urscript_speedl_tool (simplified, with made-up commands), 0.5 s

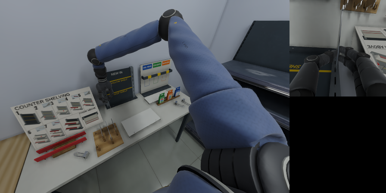R -315 512 620, -8 100 3, -84 -5 -53, 0, tips 0 -10 175, 15 9 178, -15 8 177. Base. Camera 656, 0 61 79, 100 0 0

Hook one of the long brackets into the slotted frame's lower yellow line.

speedl(in_tool([-0.023, -0.009, 0.004, -0.03, 0.01, -0.02]), a=5)
rq_move(255)
set_thumb([0.000, 0.000, 0.000])
set_index([0.000, 0.000, 0.000])
set_middle([0.000, 0.000, 0.000])
set_base([0.000, 0.000, 0.000])
